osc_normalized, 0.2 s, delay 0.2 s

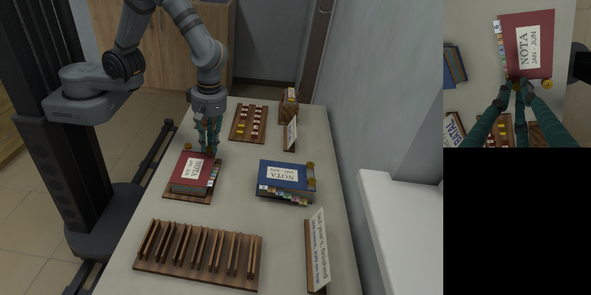R 514 -112 81, 0 0 -100, -80 -60 0, 24. Base. Camera 664 -827 655, -12 77 -62, 99 17 2

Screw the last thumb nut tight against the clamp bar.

[0.000, 0.000, 0.000, 0.000, 0.000, -0.662, 0.80, 0.000, 0.000, 0.000]
